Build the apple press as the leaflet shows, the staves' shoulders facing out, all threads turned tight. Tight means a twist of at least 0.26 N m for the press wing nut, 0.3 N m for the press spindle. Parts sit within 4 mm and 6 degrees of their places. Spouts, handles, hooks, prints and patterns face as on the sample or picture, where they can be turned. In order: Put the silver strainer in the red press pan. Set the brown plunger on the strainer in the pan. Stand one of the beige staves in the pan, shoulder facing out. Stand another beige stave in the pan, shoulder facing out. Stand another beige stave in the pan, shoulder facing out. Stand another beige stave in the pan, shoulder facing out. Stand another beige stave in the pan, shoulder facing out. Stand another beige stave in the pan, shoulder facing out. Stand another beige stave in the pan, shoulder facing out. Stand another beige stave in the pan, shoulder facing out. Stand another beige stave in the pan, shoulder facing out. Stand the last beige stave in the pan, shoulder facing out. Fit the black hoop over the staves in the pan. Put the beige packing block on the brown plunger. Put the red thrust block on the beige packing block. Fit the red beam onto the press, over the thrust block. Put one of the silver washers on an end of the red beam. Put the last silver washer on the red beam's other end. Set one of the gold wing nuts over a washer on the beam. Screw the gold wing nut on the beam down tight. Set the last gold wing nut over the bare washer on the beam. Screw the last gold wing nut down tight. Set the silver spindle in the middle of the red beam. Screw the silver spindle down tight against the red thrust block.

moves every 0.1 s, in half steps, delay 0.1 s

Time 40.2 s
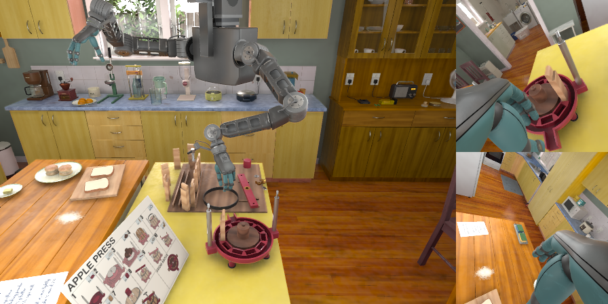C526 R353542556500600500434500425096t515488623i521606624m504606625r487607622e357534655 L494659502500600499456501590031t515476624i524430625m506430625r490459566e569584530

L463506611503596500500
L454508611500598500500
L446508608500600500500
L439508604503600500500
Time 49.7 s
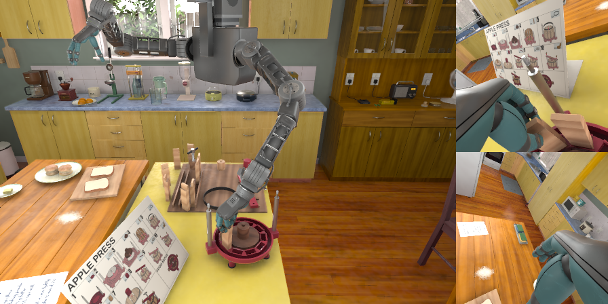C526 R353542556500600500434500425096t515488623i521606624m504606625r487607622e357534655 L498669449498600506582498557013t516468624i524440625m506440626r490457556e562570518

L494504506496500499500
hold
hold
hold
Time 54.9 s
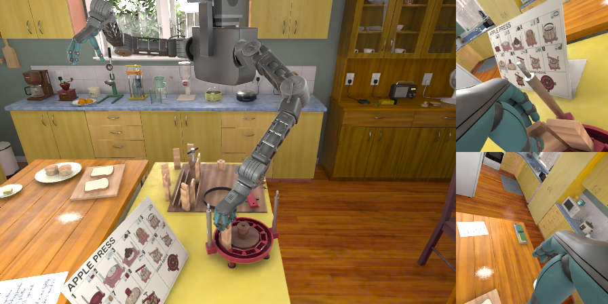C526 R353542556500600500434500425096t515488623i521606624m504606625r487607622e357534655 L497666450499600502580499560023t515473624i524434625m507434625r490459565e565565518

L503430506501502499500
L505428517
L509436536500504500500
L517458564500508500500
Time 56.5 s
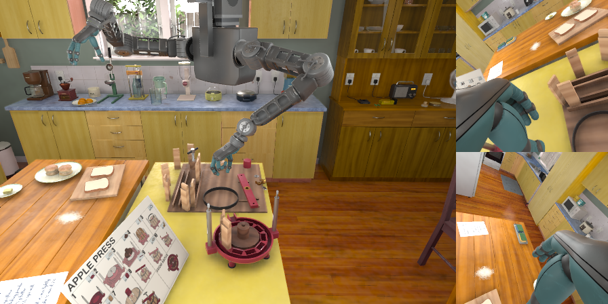C526 R353542556500600500434500425096t515488623i521606624m504606625r487607622e357534655 L491652520500600501595500531031t515476624i524430625m507431625r490459566e586548528

L439514607500516500500e454552472
L435514605500516500500
L436516609500516500500
L433514609500518500500
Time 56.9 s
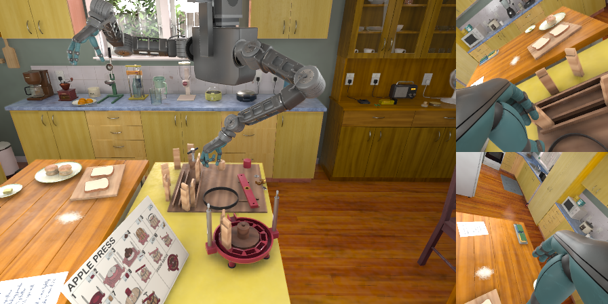C526 R353542556500600500434500425096t515488623i521606624m504606625r487607622e357534655 L479655543500600501598499519031t515476624i524430625m507431625r490459566e577559523

L436514609500518500500
L442518607500516500500e418576496
L449522600500516500500
L456528581500514500500
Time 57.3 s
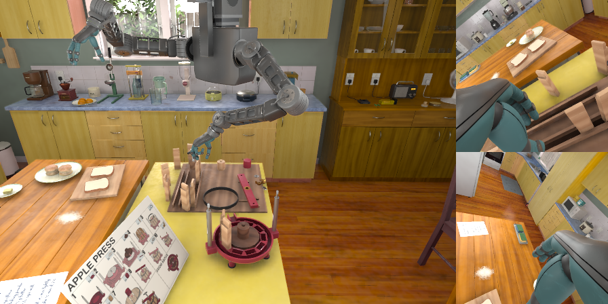C526 R353542556500600500434500425096t515488623i521606624m504606625r487607622e357534655 L465658567500600501600500507031t515476624i524430625m507431625r490459566e561576521

L471534565500510500500
L482530539
L493524521500502500500
L497514506500502500500
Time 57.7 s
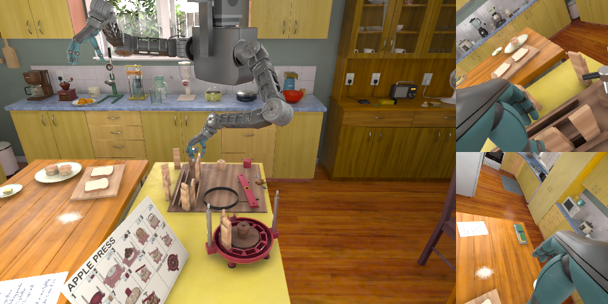C526 R353542556500600500434500425096t515488623i521606624m504606625r487607622e357534655 L458664581500600500600500500031t515476624i524430625m507430625r490459566e550588524

hold
hold
hold
L499512499
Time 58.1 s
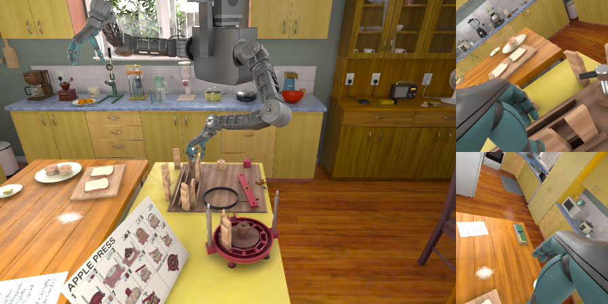C526 R353542556500600500434500425096t515488623i521606624m504606625r487607622e357534655 L458666582500600500600500499031t515476624i524430625m507430625r490459566e549589525

L500526497
L500540497
L500548497e493514507
L499538499e491512506
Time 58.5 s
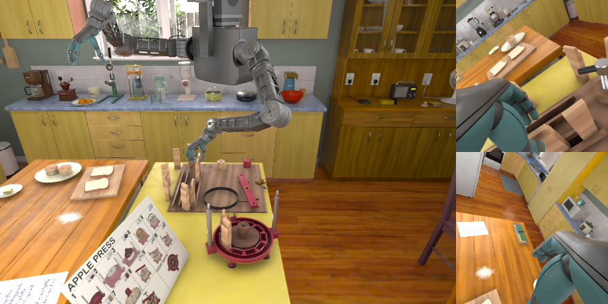C526 R353542556500600500434500425096t515488623i521606624m504606625r487607622e357534655 L458671581501600500600499499031t515476624i524430625m507430625r490459566e549590526

L500524500e497508506
Le500502503
L500504500
hold
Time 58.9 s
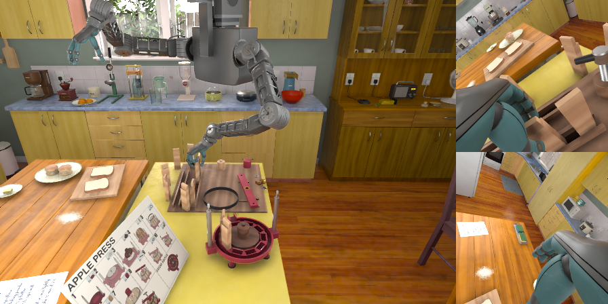C526 R353542556500600500434500425096t515488623i521606624m504606625r487607622e357534655 L458677581500600500600500499031t515476624i524430625m507430625r490459566e547592527

hold
Lt500494500i500504500m500505500
hold
Li500504500m500505500
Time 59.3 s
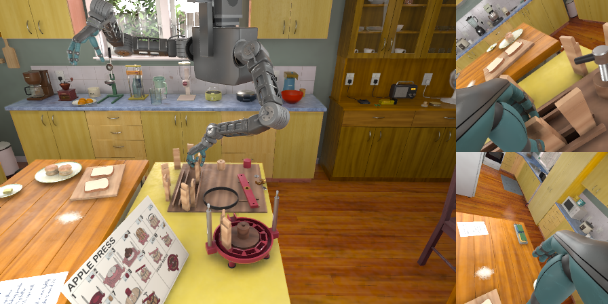C526 R353542556500600500434500425096t515488623i521606624m504606625r487607622e357534655 L458677581500600500600500499026t515474624i524432625m507433625r490459566e547592527

Lt500496500i500504500m500505500
Lt500496500i500504500m500505500
Lt500496500i500504500m500505500
Lt500501500i500504500m500501500
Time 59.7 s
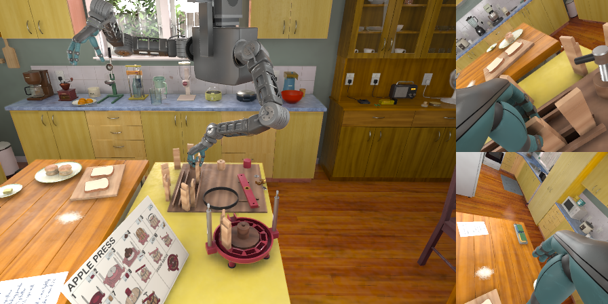C526 R353542556500600500434500425096t515488623i521606624m504606625r487607622e357534655 L458677581500600500600500499016t515469624i524437625m507439626r490459566e547592527

Li500504501
Lt501494499i499501500m499503499r500500499
Lt501487497i499502499m499506498r500500497
L500498500t502483495i499504498m499508497
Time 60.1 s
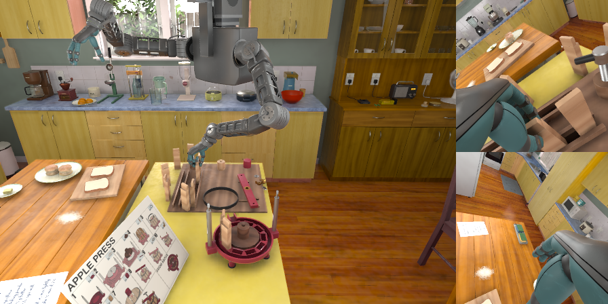C526 R353542556500600500434500425096t515488623i521606624m504606625r487607622e357534655 L458677581500600500600500499015t515469625i524439626m506440626r490459566e547592527

L500492500t501485495i499506497r500500497
L500484497i499507497m500509496r500500497
L503468489501496501500r500500497
L507454476501494501500i499507498r500500497
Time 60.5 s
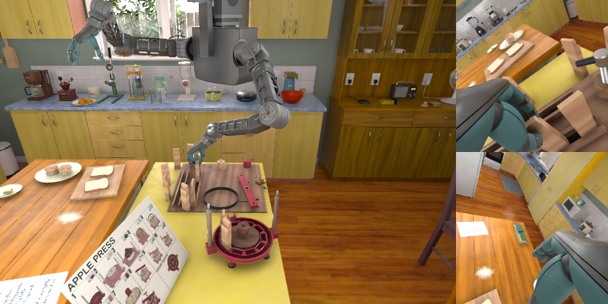C526 R353542556500600500434500425096t515488623i521606624m504606625r487607622e357534655 L458675581500600501600500499013t515467624i524439625m506440626r490459561e548592527

L516446454501488499500
L524446430503482500500r500499497
L533452407503478500500e560432478
L537458394503476500500e561426483
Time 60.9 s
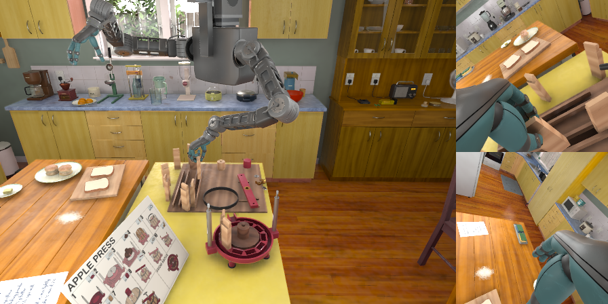C526 R353542556500600500434500425096t515488623i521606624m504606625r487607622e357534655 L462663569500600502600500509013t515467624i524439625m507440625r490459558e556583523

L537458389503474500500r500499498e564424491
L538458390504472501500e561426500
L536458390504472501500
L538460390503474500500
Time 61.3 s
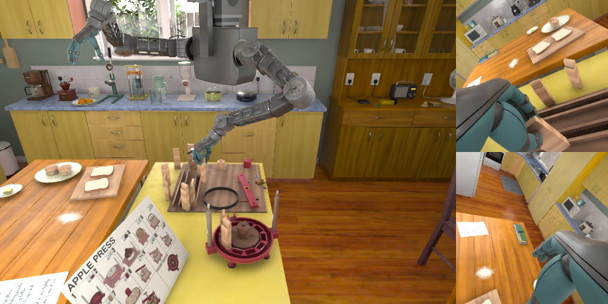C526 R353542556500600500434500425096t515488623i521606624m504606625r487607622e357534655 L470655546499600505596500529013t515467624i524439625m507440625r490458556e569567521

L538460390503474500500
L538460390503474503500
L537460389503474503500
L538460390501472501500
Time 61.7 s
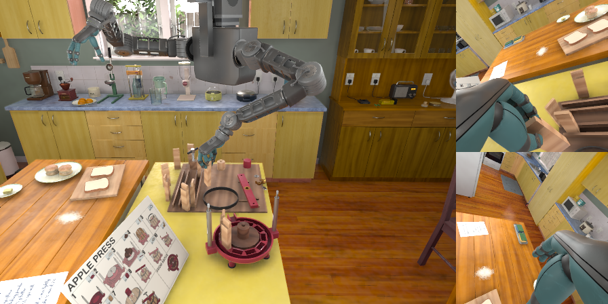C526 R353542556500600500434500425096t515488623i521606624m504606625r487607622e357534655 L478646522496600507588500547013t515467624i524439625m507440625r490458556e580554524

L537458392501472501500
L538460390501474501500
L538460390503474503500t500486496r500499500
L537462394503474503500
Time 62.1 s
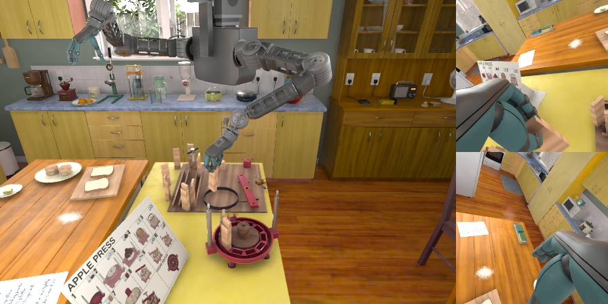C526 R353542556500600500434500425096t515488623i521606624m504606625r487607622e357534655 L486637498494600508577500563013t515467624i524439625m507440625r490458556e585546527

L537462394501474501500
L540462392501474501500
L540466389503474503500
L541474385503472503500
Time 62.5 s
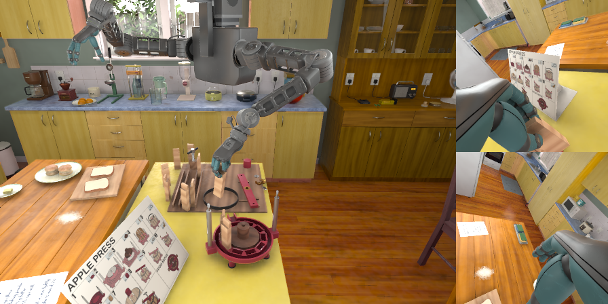C526 R353542556500600500434500425096t515488623i521606624m504606625r487607622e357534655 L494629475491599508563500577013t515468624i524439625m507440625r490457556e587543529

L541486382500470503500
L541496382500470503500
L538512390500474503500
L533526404500478503500
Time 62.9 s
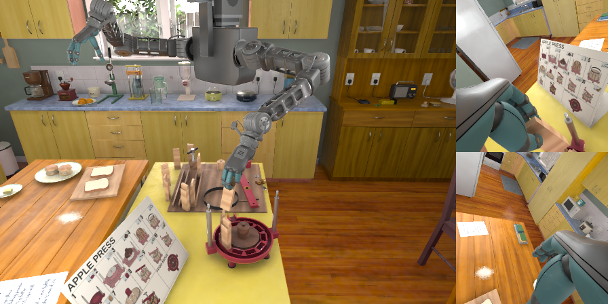C526 R353542556500600500434500425096t515488623i521606624m504606625r487607622e357534655 L503627450486599508546499589013t515468624i524439625m507440625r490457556e584545526

L525550431501482501500e462528475
L518568452500486500500e461530477
L512580463497490500500e459532478
L512584472497494500500
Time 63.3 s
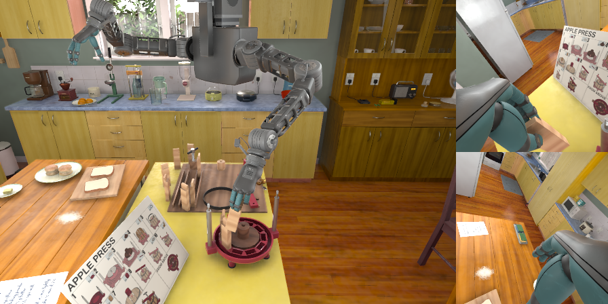C526 R353542556500600500434500425096t515488623i521606624m504606625r487607622e357534655 L507639436484599507534499594013t515468624i524439625m507440625r490457556e576551520

L513576487500496500500
L514566506500496500500
L515548524
L515532538500498500500
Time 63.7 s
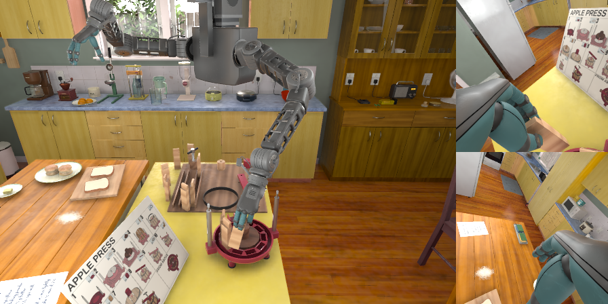C526 R353542556500600500434500425096t515488623i521606624m504606625r487607622e357534655 L510654434484598506531499595013t515468624i524439625m507440625r490457556e569558518

L514518537
L509508527
hold
hold
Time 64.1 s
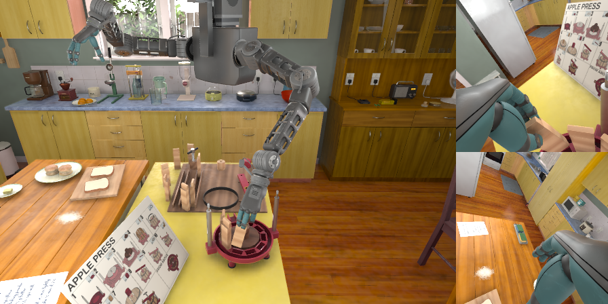C526 R353542556500600500434500425096t515488623i521606624m504606625r487607622e357534655 L512658441484598506531499595013t515468624i524439625m507440625r490457556e573558520

hold
L496518501500506497500
L493534501500512494500
L493534501
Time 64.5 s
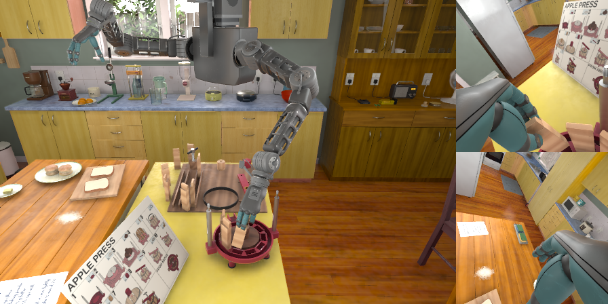C526 R353542556500600500434500425096t515488623i521606624m504606625r487607622e357534655 L512660441485599506533499594013t515468624i524439625m507440625r490457556e572558520

L499524499
L501518499
L501514499
L504508499
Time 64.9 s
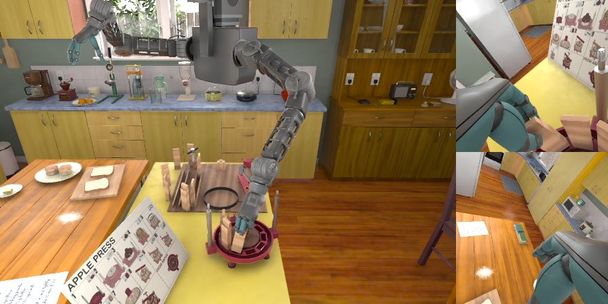C526 R353542556500600500434500425096t515488623i521606624m504606625r487607622e357534655 L512665441486599507536498593013t515468624i524439625m507440625r490457556e569562519

L504504499
L506502497
L504502499t499486496
L497504503499502496500
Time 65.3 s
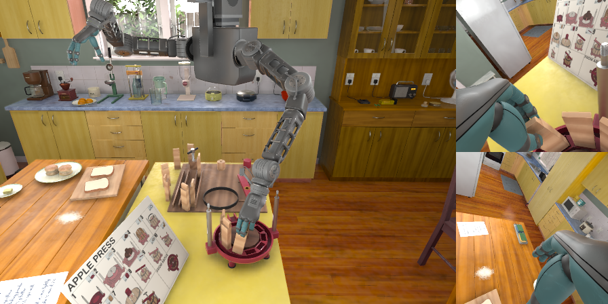C526 R353542556500600500434500425096t515488623i521606624m504606625r487607622e357534655 L513666441486599507536499593013t515468624i524439625m507440625r490457556e569562519

L487506504497502489500e490500496
L480510505496500484500e485502493
L480510505495500483500
L482512507493500484500
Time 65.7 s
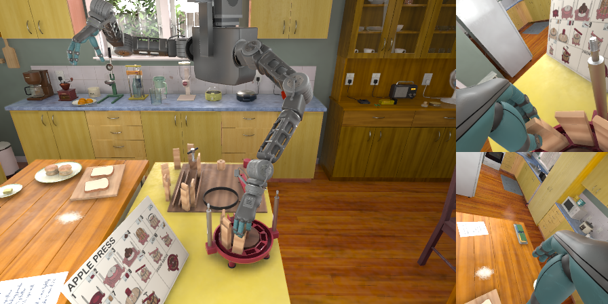C526 R353542556500600500434500425096t515488623i521606624m504606625r487607622e357534655 L510668442495600504536498593013t514468624i524440625m507440625r490457556e567563518

L482514507495500486500
L489510503
hold
hold
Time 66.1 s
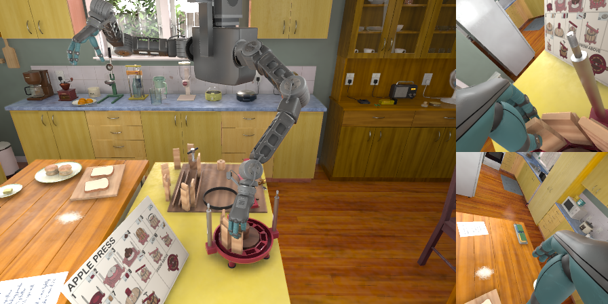C526 R353542556500600500434500425096t515488623i521606624m504606625r487607622e357534655 L508670442503600501536498593013t514468624i524440625m507440625r490457556e564565517

hold
Lt501489497i500504499m499506498
Lt500496499i500501500m500502499
Lt500501500i500499500m500499500
Lt500503500i500497500m500497500
Lt500504500i500496500m500496500
hold
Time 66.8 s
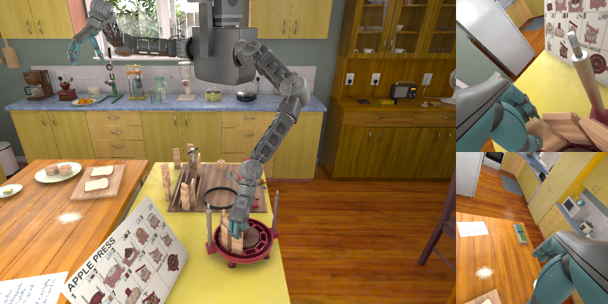C526 R353542556500600500434500425096t515488623i521606624m504606625r487607622e357534655 L508670442503600501536498593018t514470625i524437625m506438626r490457556e564565517

Li500499500m500497500r500501503
Lr500501505
L500498500t501500500i500499500r500501505
L500492500r500501505
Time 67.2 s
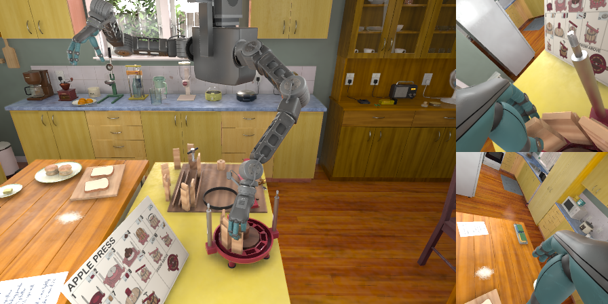C526 R353542556500600500434500425096t515488623i521606624m504606625r487607622e357534655 L508670443503600502536498593023t514473625i524435625m506434626r490458559e564565517

L499482501r500501505
L497466503r500502504
L493452510500504500500t500504500i500496500m500496500
L485444528500512500500
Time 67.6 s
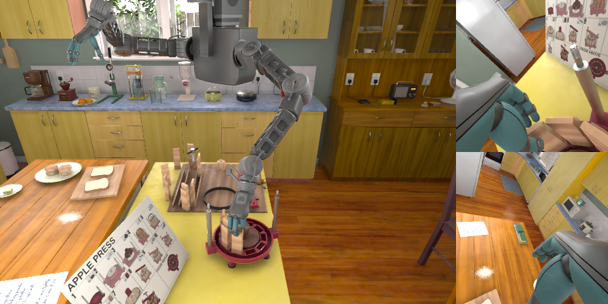C526 R353542556500600500434500425096t515488623i521606624m504606625r487607622e357534655 L507665443503600501536498593024t515473625i524434625m506434626r490460565e566563518

L475442549500520500500t500503500
L468446570500528500500
L459452584501534501500
L452466597501540501500
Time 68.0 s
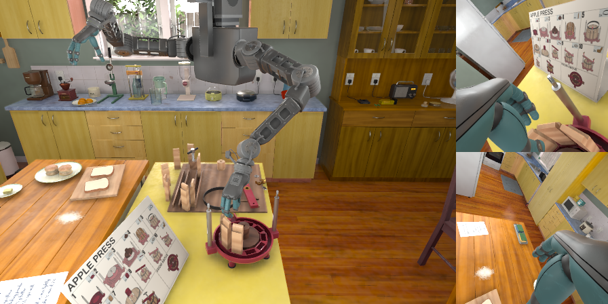C526 R353542556500600500434500425096t515488623i521606624m504606625r487607622e357534655 L502653455503600500551498586031t515476625i524430625m506430626r490460566e574556520

L449480602501542501500
L450496607503542500500
L450506607501542499500
L449512608500544500500
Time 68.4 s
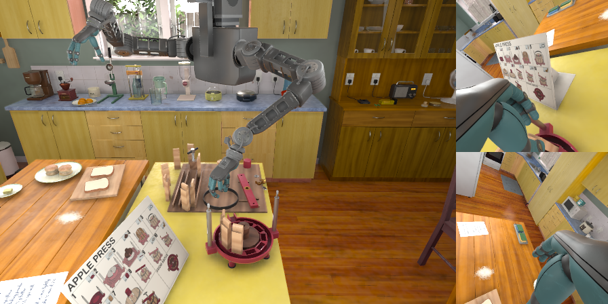C526 R353542556500600500434500425096t515488623i521606624m504606625r487607622e357534655 L491649477503600500575498566031t515476625i524430625m506430626r490460566e579552523

L447514610501544501500
L446514611501546501500e486510491
L446514611501546501500e480514488
L447512607501544501500e473520487
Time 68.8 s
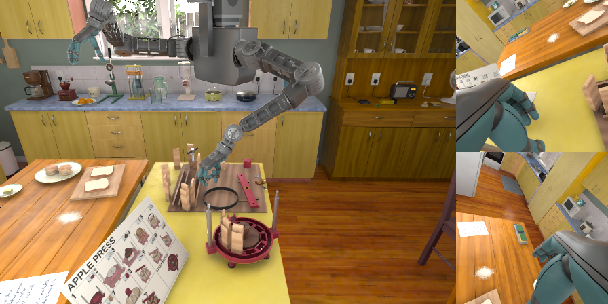C526 R353542556500600500434500425096t515488623i521606624m504606625r487607622e357534655 L480652501502600499593499537031t515476625i524430625m506430626r490460566e578554522

L449512608503542500500e469524485
L447512610501544499500e461526482
L447512610500544500500
L447512607501544501500
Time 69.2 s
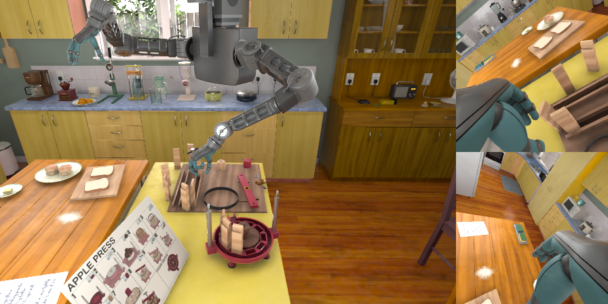C526 R353542556500600500434500425096t515488623i521606624m504606625r487607622e357534655 L468654524502600499600498505031t515476625i524430625m506430626r490460566e571559519

L450512607503542500500
L447512607500542500500
L447512610500544500500
L447512610503546500500e410532484
